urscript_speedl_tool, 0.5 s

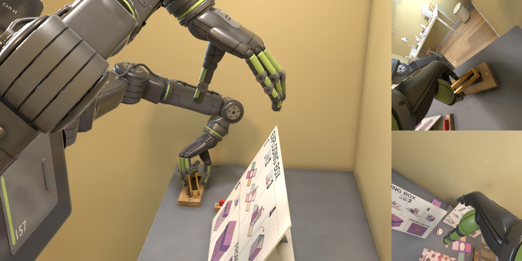R 57 245 731, 0 100 0, 98 0 -18, 96, tips 15 -12 123, 21 106 124, 4 106 125, -13 107 122, -28 104 102. L -19 667 1266, 2 96 -27, 100 0 8, 22, tips 15 -21 124, 15 -73 126, 7 -44 75, -10 -40 66, -21 -39 60. Base. Camera 1504, -1 38 93, 100 2 0

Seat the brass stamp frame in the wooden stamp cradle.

speedl(in_tool([0.000, 0.000, 0.000, 0.00, 0.00, 0.00]), a=5) # right
rq_move(0) # right
set_thumb([0.000, 0.000, 0.000]) # right
set_index([0.000, 0.000, 0.000]) # right
set_middle([0.000, 0.000, 0.000]) # right
set_ring([0.000, 0.000, 0.000]) # right
set_little([0.000, 0.000, 0.000]) # right
speedl(in_tool([0.000, 0.000, 0.000, 0.00, 0.00, 0.00]), a=5) # left
rq_move(226) # left
set_thumb([0.000, -0.014, 0.001]) # left
set_index([0.000, 0.017, 0.002]) # left
set_middle([0.000, 0.000, 0.000]) # left
set_ring([0.000, 0.000, 0.000]) # left
set_little([0.000, 0.000, 0.000]) # left
set_base([0.000, 0.000, 0.000])
